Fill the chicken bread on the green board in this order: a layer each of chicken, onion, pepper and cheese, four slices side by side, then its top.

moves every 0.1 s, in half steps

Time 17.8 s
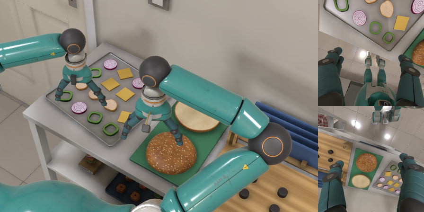C548 R513719420500600500402500518126t500425646i512574647m488574647e577682388 L454748479500600500599500483126t500575645i512426647m488426647e385702457

hold
B501500497
B502500488
B504499475
B506499463
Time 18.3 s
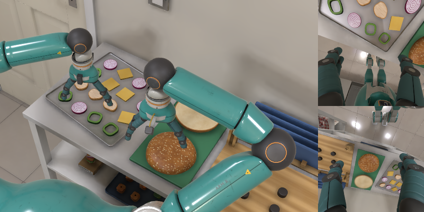C548 R517719418500600500403500523126t500425646i512574647m488574647e579682384 L461748480500600500598500478126t500575645i512426647m488426647e389702460

B508499453
B510498444
B511498436
B512498430
B512498426
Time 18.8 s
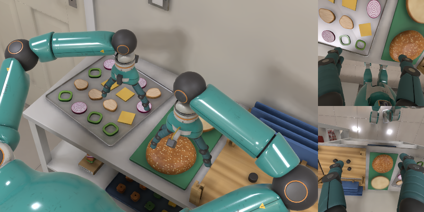C548 R532719408500600500409500543126t500425646i512574647m488574647e586682361 L491748480500600500591500458126t500575645i512426647m488426647e418702477

B512497424
B513497424
B513498427
B511498431
B510498437
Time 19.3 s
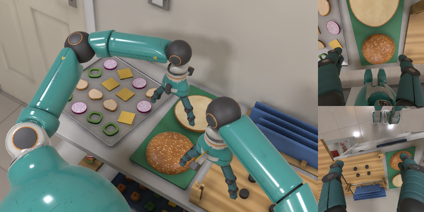C548 R549719390500600500425500566126t500425646i512574647m488574647e587682329 L529748471500600500576500435126t500575645i512426647m488426647e458702488

B509498445
B508499454
B506499465
B504500477
B502500489
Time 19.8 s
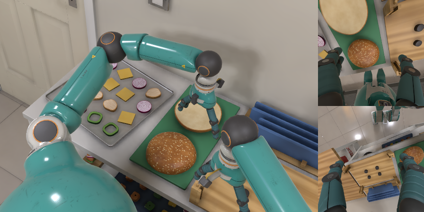C548 R556719377500600500437500578126t500425646i512574647m488574647e583682312 L549748460500600500564500423126t500575645i512426647m488426647e481702489

hold
hold
hold
hold
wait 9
L488500509500492500500t500498500i500502500m500502500
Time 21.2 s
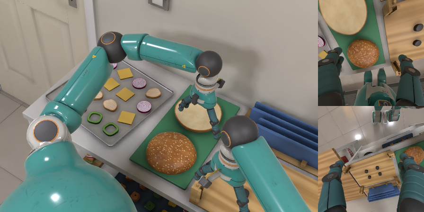C548 R555719377500600500437500578126t500425646i512574647m488574647e583682312 L549748460500600500564500423126t500575645i512426647m488426647e482702489

L473500518500484500500t500490500i500510500m500510500
L458500530500478498500t500488500i500512500m500512500
L445500539500472498500t500489500i500511500m500511500
L432498551500470500500t500492500i500511500m500511500
L421498559500470502500t500494500i500511500m500511500
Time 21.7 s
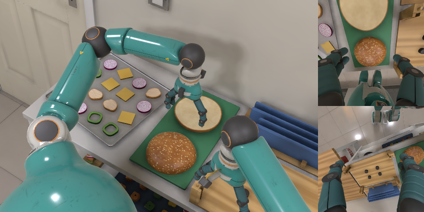C548 R555719377500600500437500578126t500425646i512574647m488574647e583682312 L536748469501600500579499439103t500561646i512441647m488441647e468702495

L416500562498470500500t500495500i500511500m500511500
L413500561498470500500t500494500i500511500m500511500e399498517
L413500561500472502500t500493500i500511496m500511496e403494508
L415500560500472502500t500492499i500511491m500511491
L415500560500470500500t500492500i500507493m500507493
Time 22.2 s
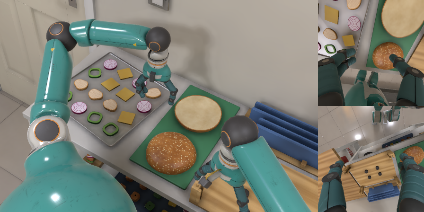C548 R555719377500600500437500578126t500425646i512574647m488574647e583682312 L515748484501600500592499461079t500553646i512457645m488457645e440702499

L416500562500470500500t500491496i500504493m500504493
L414500563500470502500t500491493i500503495m500503495
L413500561500470502500t500491490
L415500560500470500500t500495493
L416500562500472500500t500497496
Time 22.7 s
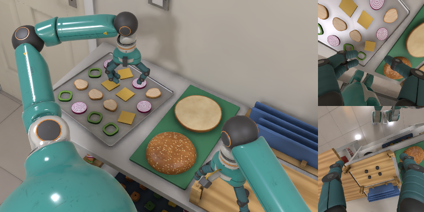C548 R555719377500600500437500578126t500425646i512574647m488574647e583682312 L489748502501600500600499492056t500538637i512465635m488465635e416704494

L416500562500472502500t500499503i500502500m500502500
L415500560500470502500t500502502i500499500m500499500
L415502560500470500500t500500499i500501500m500501500
L415504560500470500500t500499496i500499500m500499500
L417518558500470502500
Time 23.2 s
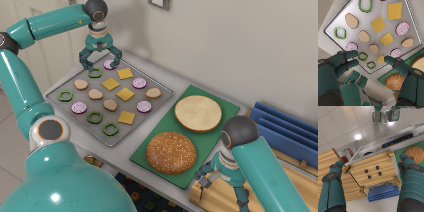C548 R555719377500600500437500578126t500425646i512574647m488574647e583682312 L465748518501600500598499520055t500537636i512465635m488465635e400704485

L423534557502470502500e464506476
L432552551502470500500e471508480
L440568544500472500500e478504485
L452578534500472502500e485502489
L467580524502470500500
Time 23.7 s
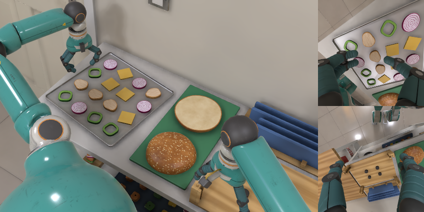C548 R555719377500600500437500578126t500425646i512574647m488574647e583681312 L447764531501600500589499546055t500537634i512465635m488465635e393705480

L481570515502470500500
L489556507500470500500
L497540503500476500500
L500524500500482500500
L502510500500490500500
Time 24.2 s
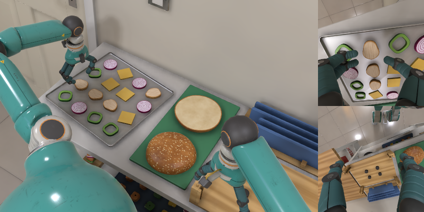C548 R555719377500600500437500578126t500425646i512574647m488574647e583682312 L444777533501600500575499566055t500537634i512465635m488465635e393705481

hold
L500500500
hold
L500502500
L502510500
L504520499
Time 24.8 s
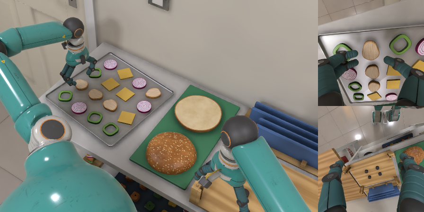C548 R555719377500600500437500578126t500425646i512574647m488574647e583681312 L444779533501600500574499567055t500537634i512465635m488465635e393705481

L504528499
L502532500
L502530500
L500524500
L498518500
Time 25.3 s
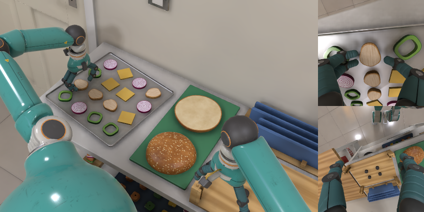C548 R555719377500600500437500578126t500425646i512574647m488574647e583681312 L444787533501600500574499567055t500537634i512465635m488465635e395705482

L500512500
L500506500
L500502500
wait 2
L500504500t500495496i500505496m500505496
L500508500
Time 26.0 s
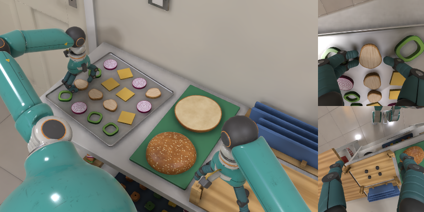C548 R555719377500600500437500578126t500425646i512574647m488574647e583681312 L444788533501600500574499567053t500536633i512466634m488466634e395705483

L500508500
Li500504498m500504498
L500502500
Lt500498499i500504499m500504499
Lt500497499i500503500m500503500
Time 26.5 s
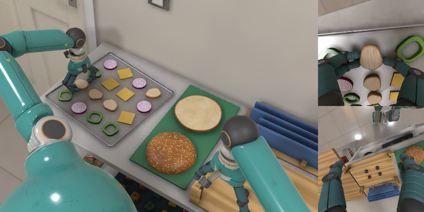C548 R555719377500600500437500578126t500425646i512574647m488574647e583681312 L444789533501600500574499567045t500533630i512471631m488470631e395705483

Lt500496499
Lt500501501i500501500m500501500
Lt500499500i500502499m500502499
L500498500t500497499i500503499m500503499
L500494500
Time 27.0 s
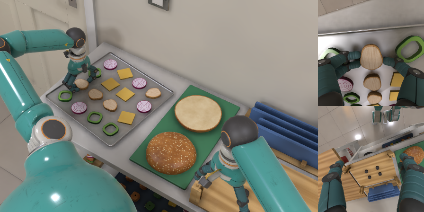C548 R555719377500600500437500578126t500425646i512574647m488574647e583682312 L444789533501600500574499567044t500533630i512472630m488471631e395705483

L500490500
L500484500
L500478500
L500474500
L500476500
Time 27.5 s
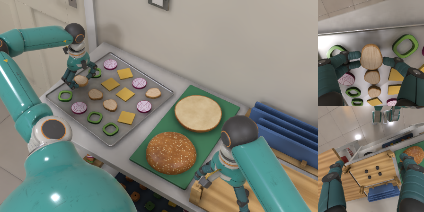C548 R555719377500600500437500578126t500425646i512574647m488574647e583681312 L444784533501600500574499567044t500533630i512472630m488471631e394705482

L500482500
L500490500
hold
hold
hold
L509490496
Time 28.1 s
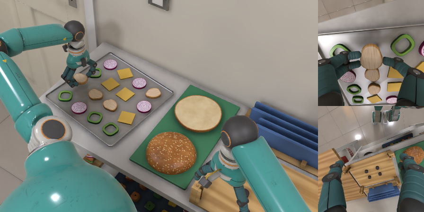C548 R555719377500600500437500578126t500425646i512574647m488574647e583681312 L444782533501600500574499567044t500533630i512472630m488471631e394705481

L522480491
L542478484
L558480476
L576482466
L590486461
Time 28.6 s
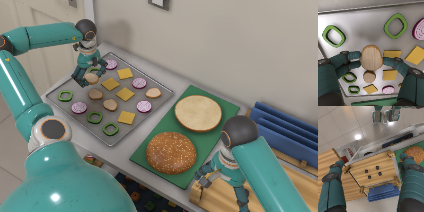C548 R555719377500600500437500578126t500425646i512574647m488574647e583681312 L457776527501600500574499567044t500532630i512472630m488471631e398705485

L597490459
L597494457
L597498457
L597500459e569508533
L597500459e577502530
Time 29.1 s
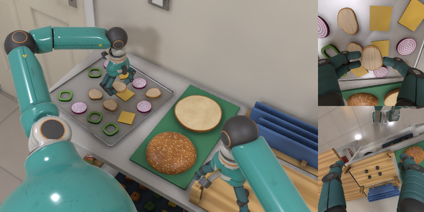C548 R555719377500600500437500578126t500425646i512574647m488574647e583681312 L484775516500600500574500567044t500532630i512472630m488471631e414708494

L597498459
L597500457
L597500457
L597500457
L595500458
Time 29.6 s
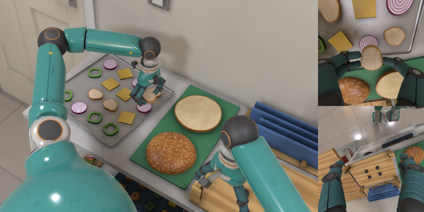C548 R555719377500600500437500578126t500425646i512574647m488574647e583682312 L511775505500600500574500567044t500532630i512472630m488471631e438709500

L597500457
L597500459
L595500458
L593500458e592502481
L591500461e591500475
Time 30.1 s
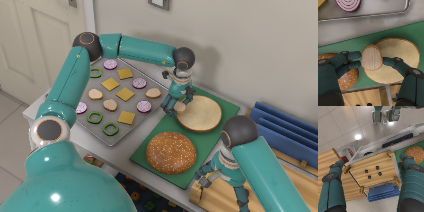C548 R555719377500600500437500578126t500425646i512574647m488574647e583682312 L538775495500600500574500567044t500532630i512472630m488471631e464711499

L584500464
L567502470
L554502475
L535504484
L521504491
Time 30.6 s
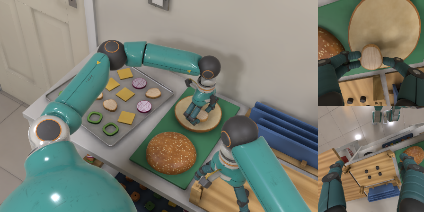C548 R555719377500600500437500578126t500425646i512574647m488574647e583681312 L555776487500600500574500567044t500532630i512472630m488471631e481713492

L510502498
hold
hold
L502506502
L506510501
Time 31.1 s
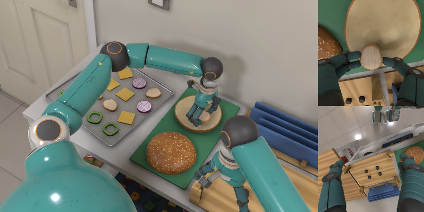C548 R555719377500600500437500578126t500425646i512574647m488574647e583681312 L557777487501600500574499567044t500532630i512472630m488471631e483714492

L506514501
L504514501
L502516500
L500514500
L500512500
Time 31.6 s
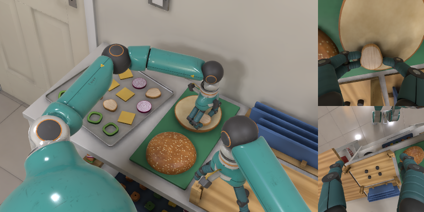C548 R555719377500600500437500578126t500425646i512574647m488574647e583682312 L558781487501600500574499567044t500532630i512472630m488471631e484716491

L500508500
hold
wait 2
L500498500t500498500i500502500m500502500
L500496500t500500501i500498503m500498503
L500490500t500504505i500493505m500494505
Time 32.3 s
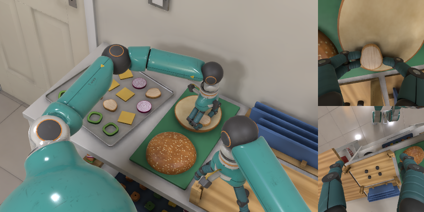C548 R555719377500600500437500578126t500425646i512574647m488574647e583682312 L558781487501600500574499567045t500533630i512472631m488471631e484716491

L500486500t500505505i500492505m500493505
L500484500t500504504i500493504m500494504
L500480500i500497502m500497502
L500474500
L496472501
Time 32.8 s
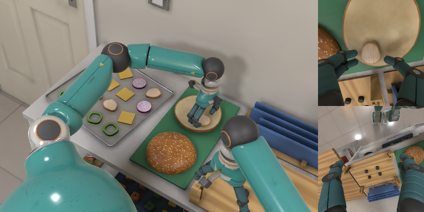C548 R555719377500600500437500578126t500425646i512574647m488574647e583682312 L558776487501600500574499567057t500538636i512463637m488463637e484714491

L477476507
L454482513
L433490520
L419496523
L410498527
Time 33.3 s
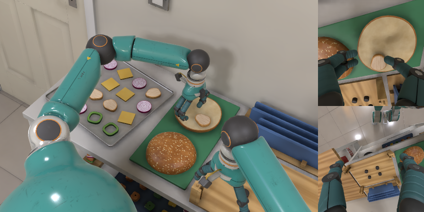C548 R555719377500600500437500578126t500425646i512574647m488574647e583682312 L544772491501600500574499567057t500538636i512464637m488463637e470711497

L406500528500500502500e406484521
L403500526
L403500526
L404500528
L404500528
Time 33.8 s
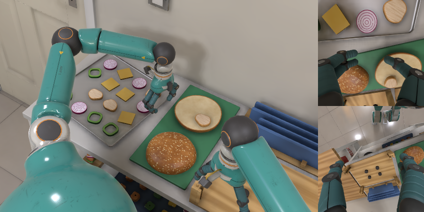C548 R555719377500600500437500578126t500425646i512574647m488574647e583682312 L520772497501600501574499567057t500538636i512464637m488463637e443708500

L403500526
L401500527
L403504526
L405508526
L410514527
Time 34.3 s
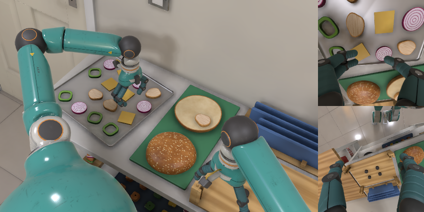C548 R555719377500600500437500578126t500425646i512574647m488574647e583682312 L490773504501600501574499567057t500538636i512464637m488463637e417707495

L416520526
L432526518
L452528513
L473524508
L487518505
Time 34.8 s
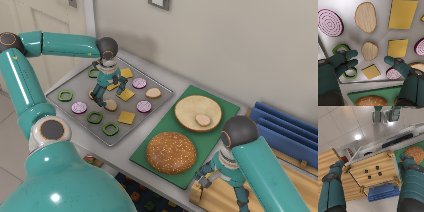C548 R555719377500600500437500578126t500425646i512574647m488574647e583682312 L474779508500600500574499567057t500538636i512464637m488463637e404706489

L496512501
L498504500
L500500500
hold
L500502500
L500510500
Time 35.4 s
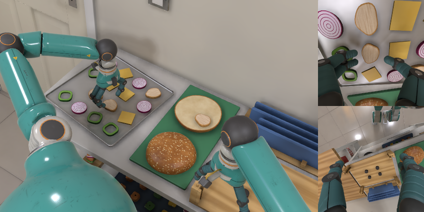C548 R555719377500600500437500578126t500425646i512574647m488574647e583682312 L473780509500600500574499567057t500538636i512464637m488463637e404707489

L500520500
L502526500
L502528500
L500522500
L500514500
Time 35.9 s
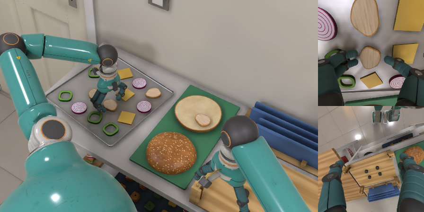C548 R555719377500600500437500578126t500425646i512574647m488574647e583682312 L474786509500600500574500567057t500538636i512464637m488463637e405707490

L500508500
hold
hold
L500506500t500495495i500508494m500508494
L500510500t500494494i500510494m500510494
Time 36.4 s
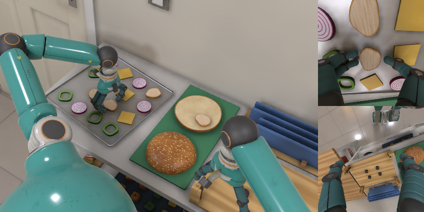C548 R555719377500600500437500578126t500425646i512574647m488574647e583682312 L474788509500600500574500567050t500535633i512468634m488468634e405708490

L500510500i500504495m500504495
L500506500i500502498m500502498
Li500502499m500503499
hold
Lt500497500
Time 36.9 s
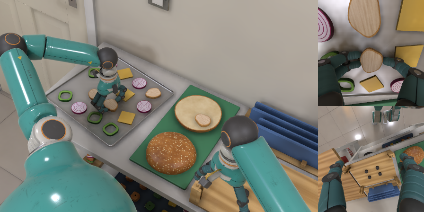C548 R555719377500600500437500578126t500425646i512574647m488574647e583682312 L473789508500600500574500567044t500533630i512471631m488472631e406708490

Lt500496500i500502500m500502500
hold
Lt500501500
Lt500498499i500503499m500503499
hold
L500498500i500503499m500503499
L500494500
L500488500
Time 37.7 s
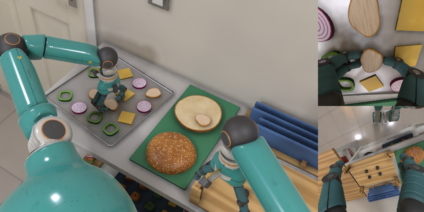C548 R555719377500600500437500578126t500425646i512574647m488574647e583682312 L474788509500600500574499567043t500533630i512473631m488473631e405708490

L498484500t500497499m500503499
L498480500
L500476500
L500476500
L500480500
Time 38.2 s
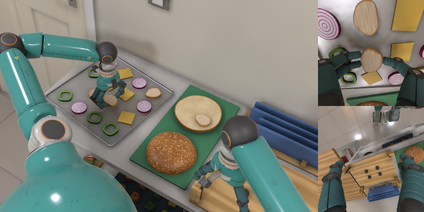C548 R555719377500600500437500578126t500425646i512574647m488574647e583682312 L473783509500600501574499567043t500533630i512473631m488473630e404707489

hold
hold
hold
L510490498
L523480495
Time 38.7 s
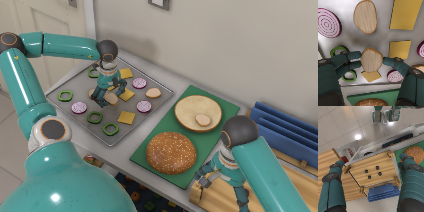C548 R555719377500600500437500578126t500425646i512574647m488574647e583682312 L474781508500600500574499567043t500533630i512473631m488473630e404707489

L543476492
L561478488
L582482483e569502531
L596486480e585500532
L600490481
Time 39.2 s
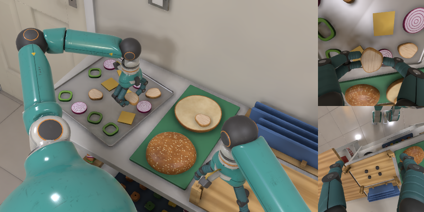C548 R555719377500600500437500578126t500425646i512574647m488574647e583682312 L496776505500600500574500567043t500533630i512473631m488473630e420707497

L600496479
L602498479
L600500479
L602500479
L600500479
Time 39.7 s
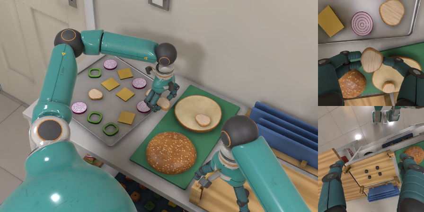C548 R555719377500600500437500578126t500425646i512574647m488574647e583682312 L524775500500600500574500567043t500533630i512473631m488473630e447710501

L592502481e588506490
L582506483e581504486
L567514487e562506486
L547520489
L525522494
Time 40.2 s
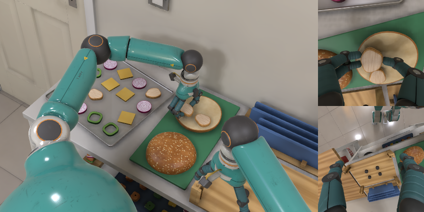C548 R556719377500600500437500578126t500425646i512574647m488574647e583682312 L542778496500600500574500567043t500533630i512473631m488473630e468712498

L512522497
L504514501
L500510500
hold
hold
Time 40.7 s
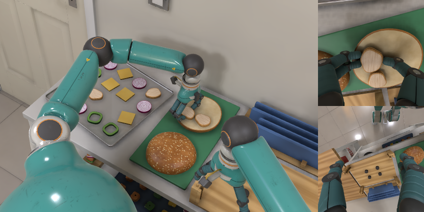C548 R555719377500600500437500578126t500425646i512574647m488574647e583682312 L543782496500600500574499567043t500533630i512473631m488473630e469714498

hold
L500498502i500502500m500502500
L500496502t500500502i500498502m500497502
L500490500t500503504i500493505m500493505
L500486498t500504504i500492505m500492505
L500484500t500504503i500493504m500493504
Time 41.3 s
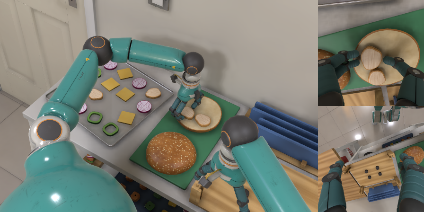C548 R555719377500600500437500578126t500425646i512574647m488574647e583682312 L543779496500600501574499567053t500536634i512466636m488466635e469713497

L500480500
L500474500t500501501
L496470501
L477474507500498500500
L456482514500496500500
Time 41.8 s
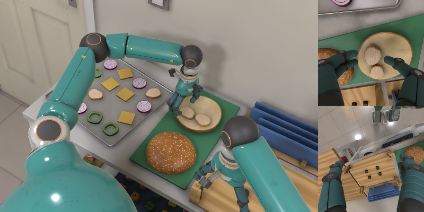C548 R556719377500600500437500578126t500425646i512574647m488574647e583682312 L539773497500600501573499568057t500537635i512464637m488463637e467711498

L433490522500494500500
L418496525500492500500
L408500529500492500500
L404500530500494500500
L404500530500494500500
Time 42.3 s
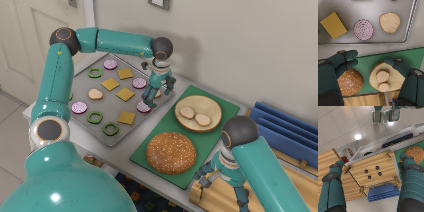C548 R555719377500600500437500578126t500425646i512574647m488574647e583682312 L516772504501600501569498573057t500537635i512464637m488463637e444709501

L402500531498492500500
L402500531498492502500
L402500531500492502500
L402500531500492500500
L402500531500492500500
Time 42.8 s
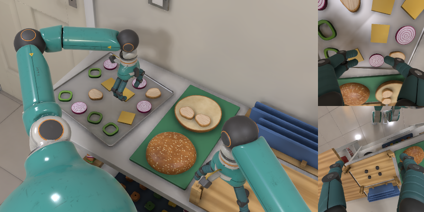C548 R555719377500600500437500578126t500425646i512574647m488574647e583682312 L488772512501600501563499578057t500537635i512464637m488463637e418708496

L402504531500494502500
L404508530498494502500
L410514529498492500500
L418520527500492500500
L433526522500492500500
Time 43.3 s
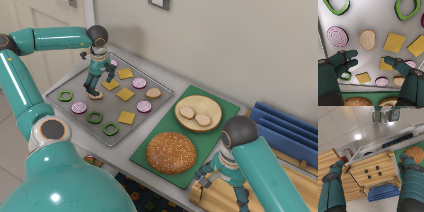C548 R555719377500600500437500578126t500425646i512574647m488574647e583682312 L464775519501600501557499582057t500537635i512463637m488463637e400705486

L452528515500492500500e473502482
L471524509500494502500e486508493
L489518505e496504499
L496510501500498500500
hold
